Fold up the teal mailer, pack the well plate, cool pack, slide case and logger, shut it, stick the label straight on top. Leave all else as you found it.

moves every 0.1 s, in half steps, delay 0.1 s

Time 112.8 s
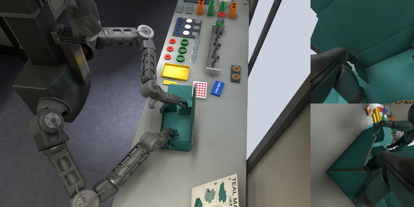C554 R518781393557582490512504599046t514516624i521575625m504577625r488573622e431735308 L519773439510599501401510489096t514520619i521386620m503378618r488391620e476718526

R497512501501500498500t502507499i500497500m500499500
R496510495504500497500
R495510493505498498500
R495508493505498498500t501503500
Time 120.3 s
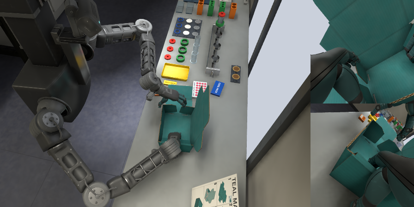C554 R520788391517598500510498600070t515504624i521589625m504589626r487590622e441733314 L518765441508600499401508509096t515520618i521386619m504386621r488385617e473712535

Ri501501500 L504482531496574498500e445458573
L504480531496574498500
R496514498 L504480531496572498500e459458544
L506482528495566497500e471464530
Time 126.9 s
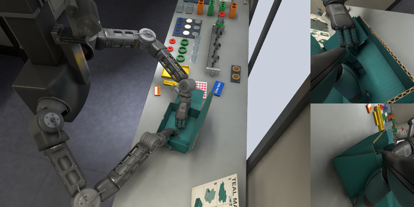C554 R519783394557581488514504599055t516513624i521583625m504582626r487580622e432734308 L529787428508600496529501596040t515481624i521426625m504426625r488425621e480719518

Rt499506499i500494500r500499500
Rt499508499i500492500m500495498 L500518504504500497500i500498500
Rt499510499i500491500m500493498
Rm499494498r500499500 Li499498501
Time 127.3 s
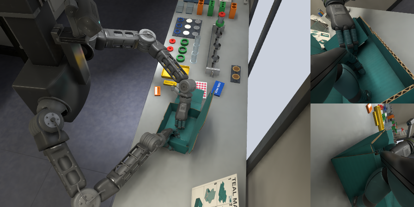C554 R519783394558581489514504599055t516513624i521583625m505582626r487579622e432734308 L530787428508600495530502595040t515481624i522427625m504426625r488425621e480719518

Rt498508499i500493500
Rt498508500i500494500r500499500 L500518504
Rt498507500 L499518506i499497501
Ri500495500m499495499r500499500 L493518505505494498500
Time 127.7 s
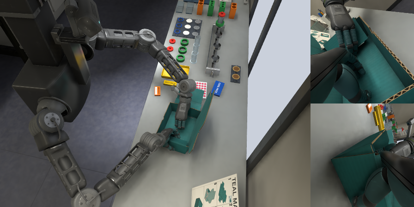C554 R519783394557581488514504599054t515513624i521583625m505582626r487579622e432734308 L529787428508600495530502595040t515481624i521427625m504426625r488425621e480719518

Rt499506500 L486518506505488498500i499497501
L480518508504486500500
Rt498507499m500495498r500499500 L476520508504486500500i501496502
Rt498508499i500494500 L474520507504486500500i501496502
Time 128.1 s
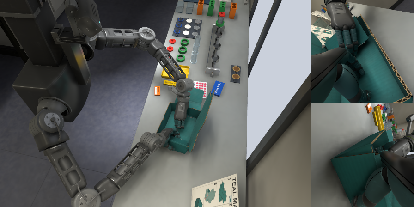C554 R519783394558581489514504599055t516513625i521583625m504582627r487578622e432734308 L528787429509600496522502598040t515481624i519426625m504426625r488425621e479719521

Rt498509499i500493500r500499499 L472520506504486502500
Rr500498499 L470520505504488502500
Rt498508499 L470520505504488500500e494492515
L470520505506488501500i502498500e495490513
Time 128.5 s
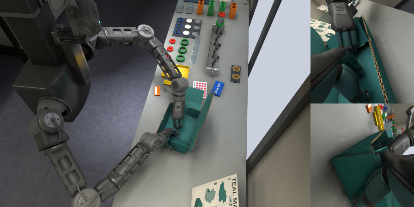C554 R519783394558581488514504599055t516513624i521583625m505582626r487576621e432734308 L524787429510599497510502599040t515481624i518425626m504426625r488425621e477717527

L472520506505490503500i503498500e497494510
L479520505504494502500
Li503499501
Li504499501
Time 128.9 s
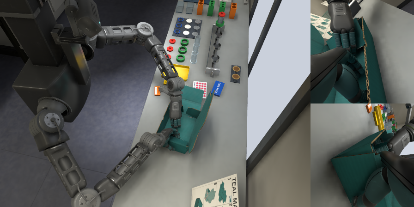C554 R519783394558581488514504599054t516513624i522583625m505582626r487576621e432734308 L521787429510599497504503600041t515481624i520424625m504426625r488425621e476716529

Li504500501
Rt497507500i500494500
R496498503500506500500 Li502500500
R495498504500514500500 Li501500500
R494496508500516500500t498507499 L491520504i501500500
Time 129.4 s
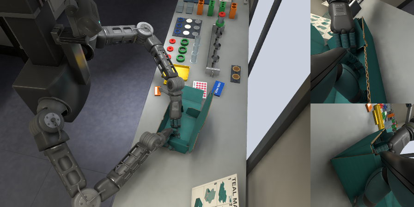C554 R519783394557581487517504598054t515513625i522583625m505582626r487576621e432734308 L521787429510599497504503600040t515481624i522425625m504426625r488425621e476716529

R495496509500518500500
R498496508498518499500t500506500i499495500r500501501 Li500499501
R498496508498518499500t501506500
R498496508498520499500m498493499 Li500496501
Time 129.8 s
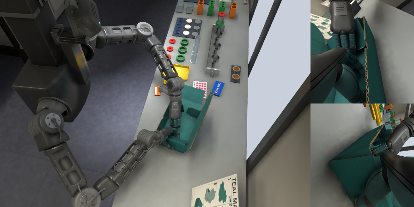C554 R518783395555581482526504596054t514514624i522583625m506584626r487577622e431737310 L521787429509600497505503600038t515481624i522429625m504426625r488425621e476716529

R499498506498520499500t502506500r500499500 L494518503i500494502
Rt502506500 L494510503i500492502
Rr500498499 L496502503506504501500i501491502
L510504498504512500500i501492501
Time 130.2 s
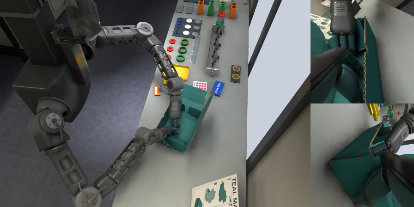C554 R517783396554581478534502594053t515516624i522583626m505585626r487576622e431740312 L521787430509600498505501600040t515481624i521427626m504426625r488425621e476715529

R503500499496506500500t501504500i499496500r500499500 L524506492502522501500i501494501
L531506489502526501500i500494501
Rt500503500 L531506489503526499500
Rt499503500i500497500m500494499 L531506489503526499500
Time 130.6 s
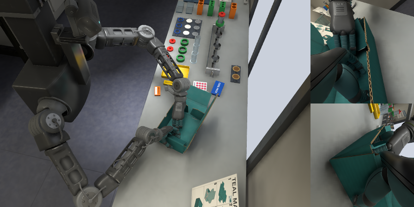C554 R518783396554581476535504593053t516515625i521582626m504584627r487575622e431740312 L526787428508600497520501598040t515481624i522425626m504426625r488425621e478717524

Rt499502500 L529508492503524499500i499496500
Ri500498500 L519514494501516498500
R497498501t498502500 L507518499i499499499
L499518502503500499500
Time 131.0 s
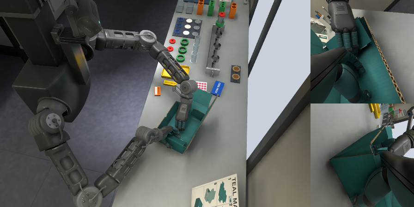C554 R518783396554581476536504593053t516515625i522583626m503583627r487575622e431741313 L530787426508600495534502594042t515481624i521422626m504426625r488425621e481719516

L498516504i499501500
Rt499503499
Rt499504499i499495499m501493498r500499500 Lt500499500i499500500
Rt499505499i499493499 Lt500495500i500503500m500502500
